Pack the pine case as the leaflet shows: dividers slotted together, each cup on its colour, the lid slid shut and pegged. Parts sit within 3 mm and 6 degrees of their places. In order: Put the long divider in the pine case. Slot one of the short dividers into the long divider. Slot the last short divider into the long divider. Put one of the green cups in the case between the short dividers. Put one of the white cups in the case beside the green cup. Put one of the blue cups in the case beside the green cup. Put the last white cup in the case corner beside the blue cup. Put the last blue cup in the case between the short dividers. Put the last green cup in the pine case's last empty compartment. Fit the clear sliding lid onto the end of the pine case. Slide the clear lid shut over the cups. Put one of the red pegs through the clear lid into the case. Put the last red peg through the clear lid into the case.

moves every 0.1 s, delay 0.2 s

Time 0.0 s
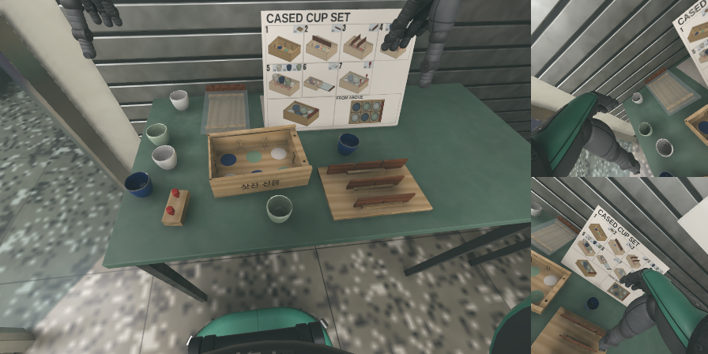C554 R560540337500600500488500599096t515488623i521606624m504606625r487607622l472604602e621494249 L439535344500600500512500401096t515512623i521394624m504394625r487393622l472396602e393531265

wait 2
Li501500500r500511501l500502501
Li502500500m501500500r500542494l502524507
Lm502500500r502564467l506554496
Li502500500r503553448l507562468
Lr502525453l504540454
Ll502513464
Lr500500492
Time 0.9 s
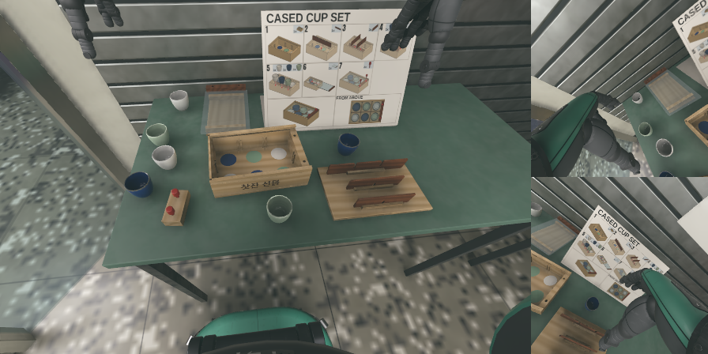C554 R560540337500600500488500599096t515488623i521606624m504606625r487607622l472604602e621494249 L439535344500600500512500401096t515512623i523395624m506394625r490460582l478458588e393531265

hold
Lr500500498l501500498 B500497500
B499489500
R501500500 Ll500500498 B498477500
Ll500500498 B498466500
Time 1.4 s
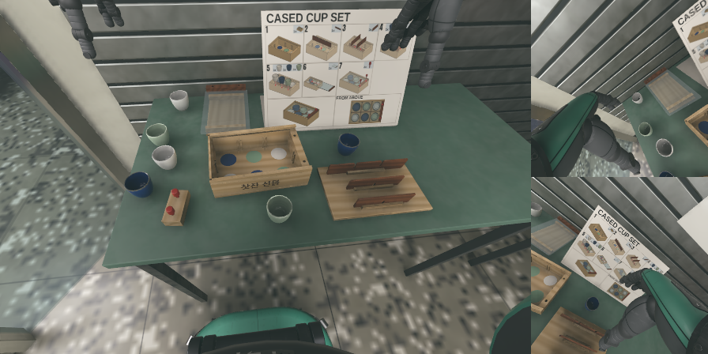C554 R560540337500600500488500599096t515488623i521606624m504606625r487607622l472604602e622494250 L439535344500600500512500401096t515512623i524395624m506394625r490460567l479461563e395531265

B498456500
L505498500 B497448500
Ll500500499 B496443501
B496442501
B496442500
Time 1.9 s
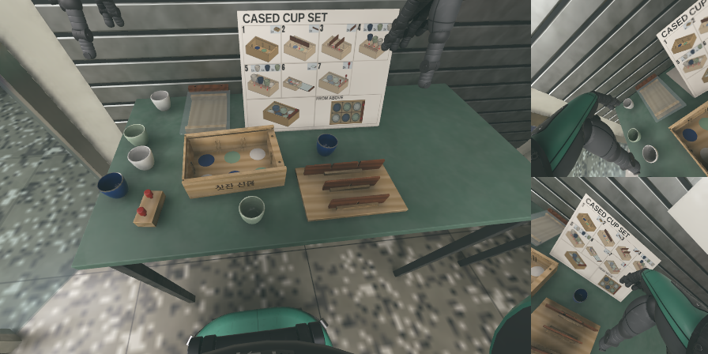C554 R560540337500600500488500599096t515488623i521606624m504606625r487607622l472604602e624494250 L439535344500600500512500401096t515512623i524395624m506394625r490460566l479461560e396531265

B496445500
B497450500
B498459500
B498468500
B499479500
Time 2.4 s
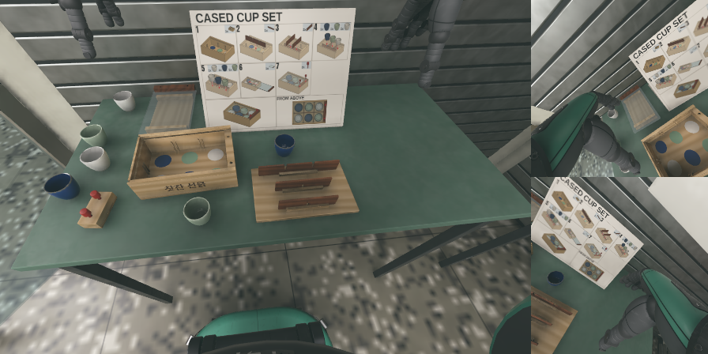C554 R560540337500600500488500599096t515488623i521606624m504606625r487607622l472604602e622494250 L439535344500600500512500401096t515512623i524395624m506394625r490460566l478461560e394531265

hold
hold
hold
hold
hold
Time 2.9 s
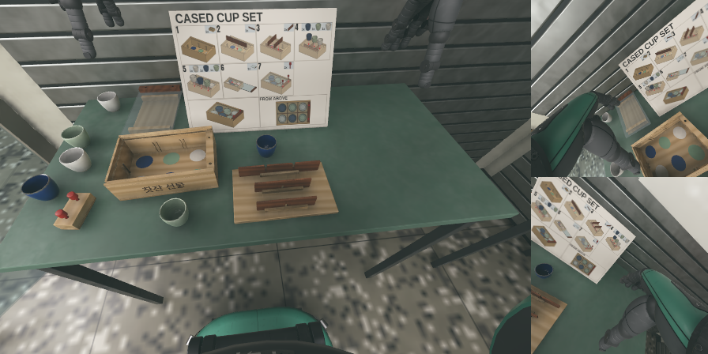C554 R560540337500600500488500599096t515488623i521606624m504606625r487607622l472604602e621494249 L439535344500600500512500401096t515512623i524395624m506394625r490460566l478461560e393531265

hold
hold
hold
hold
hold
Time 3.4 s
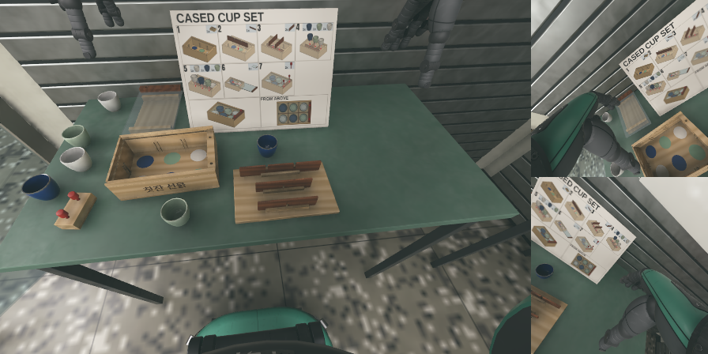C554 R560540337500600500488500599096t515488623i521606624m504606625r487607622l472604602e621494249 L439535344500600500512500401096t515512623i524395624m506394625r490460566l478461560e393531265

hold
L514508497t500495501i500509501m500506500
L528518495500500501500t500489501i500514501m500511500
L542528493500500502500t500489501i500514501m500512500
L547530492t500487500i500511500m500512500
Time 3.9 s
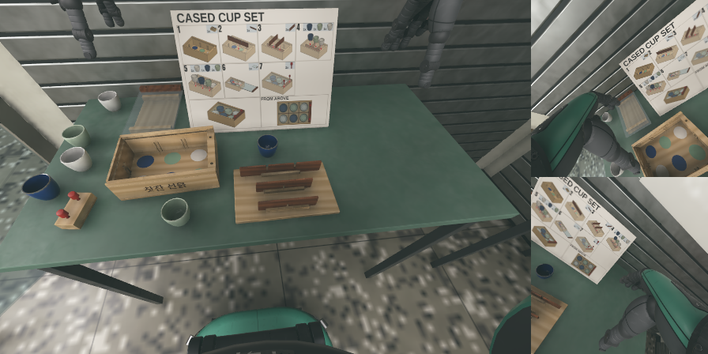C554 R560540337500600500488500599096t515488623i521606624m504606625r487607622l472604602e621494250 L442537343500600500512500401096t515510624i524400625m506397625r490460566l478461560e394533266

L550533491499500502500t500488500i500511500m500512500
L550532491t500487500i500511500m500512500
L551533491500500502500t500487500i500511500m500512500e524510519
L550533491t500488500i500512500m500512500e526509518
L550533491500499502500t500490500i500512500m500512500
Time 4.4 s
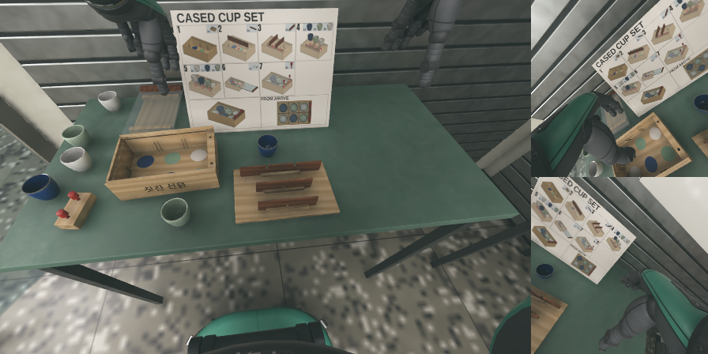C554 R560540337500600500488500599096t515488623i521606624m504606625r487607622l472604602e621494250 L465553339497600500512500401058t515490624i524419626m506416625r490460566l478461560e404539275

L550533491t500491500i500506500m500512500
L551533491500500501500t500491500i500506500m500505500
L550532491500500501500t500497500m500505500
L550533491499500502500t500497500
L549533491i500503499e541510512
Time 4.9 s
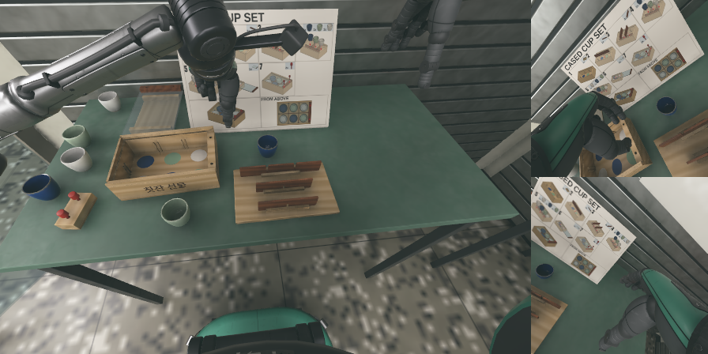C554 R560540337500600500488500599096t515488623i521606624m504606625r487607622l472604602e621494250 L491570335494600500513500401029t515475624i524432626m506431625r490460566l478461560e421545284

L545537492500500501500t501491498i499505498m500505498r500500498l501499498e537511508
L537539493501500501500t500499500i500501500m500501500r501500500l501500500e531513503
L523537495t500499500i500498500r500500501e520515499
L511530497r500500501e509512497
L503519499i500498500
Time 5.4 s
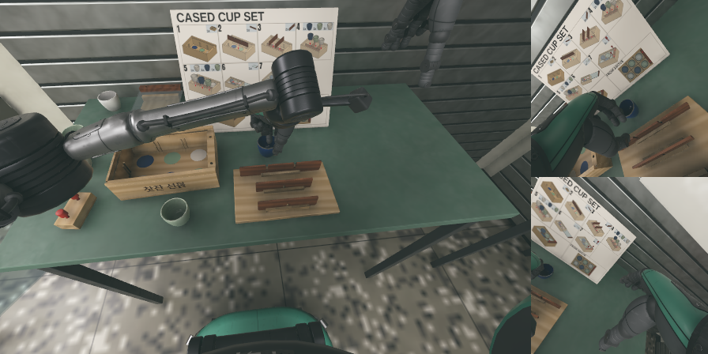C554 R560540337500600500488500599096t515488623i521606624m504606625r487607622l472604602e621494249 L513588332491600499513500401019t516470624i523437625m506436625r490460565l479461559e438551287

hold
L499501500500500500500
L499499500
hold
hold
hold
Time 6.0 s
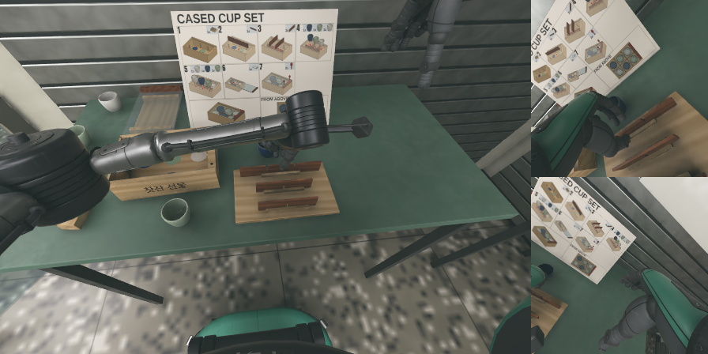C554 R560541337500600500488500599096t515488623i521606624m504606625r487607622l472604602e621494250 L514595332491600499513500401023t515472624i524434625m506435625r490460566l479461560e438554286

L500499501
hold
L500499500
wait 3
L502503501t500495500i500504500m500505500
L504506503
L503510502i500504500m500505500
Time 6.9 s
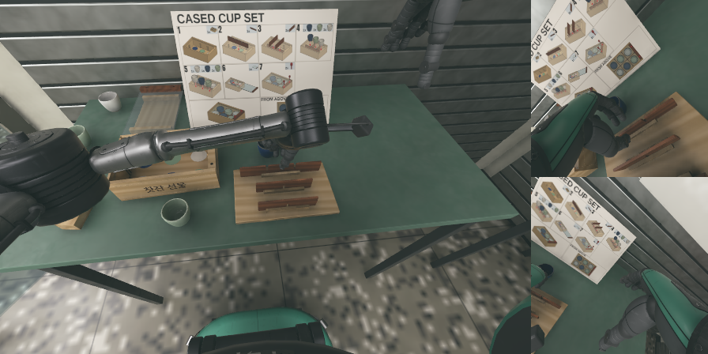C554 R560541337500600500488500599096t515488623i521606624m504606625r487607622l472604602e621494250 L514595332491600499513500401021t515471624i524435625m506436625r490460566l479461560e439554287

L501511501t500496500i500504500m500505500
L500515500t500496500i500504500m500505500
L500517500i500504500m500505500
L500512499t499496500i500504500m500505500
L500505499t499496500i500504500m500505500
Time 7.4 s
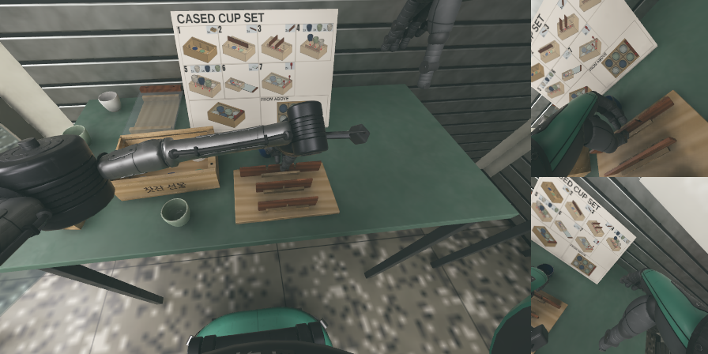C554 R560541337500600500488500599096t515488623i521606624m504606625r487607622l472604602e621494250 L515601333491600499513500401007t516464624i524441625m506444626r490460566l479461560e440556286

Lt500496500i500504500
Lt500501500i500505500m500500499
Li500505500
Lt500494498i500501499m500504498
Lt501485495i499503498m500508497r500500498l500500498
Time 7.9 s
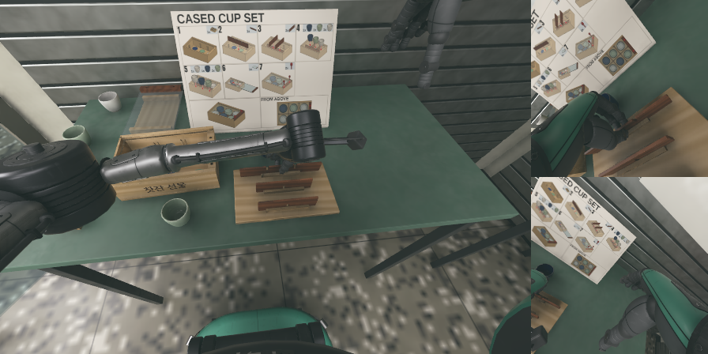C554 R560541337500600500488500599096t515488623i521606624m504606625r487607622l472604602e621494250 L515603333491600499513500401003t515464625i524447626m506446626r490460566l479461560e440557285

Lt502478492i498506496m500511495r500500497
Lt502479492i498508497m499511495l501500497
Lr500500497l501499497
Li498508497m498512494r500500497
Lr500500497l500500498
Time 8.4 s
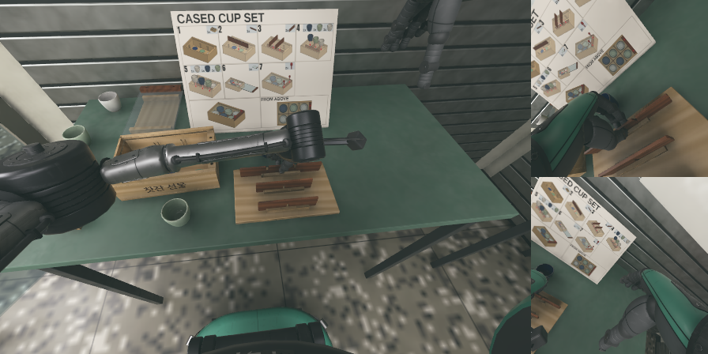C554 R560541337500600500488500599096t515488623i521606624m504606625r487607622l472604602e621494250 L515603333491600499513500401000t515460624i524446625m506447626r490460563l479461557e440557285

Lr500500497l500500498
hold
Lr500499497l500499498
L501500499
hold
Lr500499498l500499498
hold
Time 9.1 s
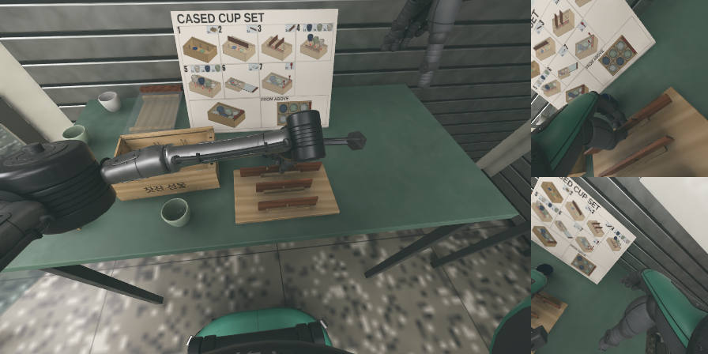C554 R560541337500600500488500599096t515488623i521606624m504606625r487607622l472604602e621494250 L515603333491600499513500401000t515461624i524447625m508447626r490459558l479460553e440557285

Lt503481492m498509495l501501501
hold
hold
Ll501501501
Ll501501501
Lm499509496
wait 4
L500484500
L499467500
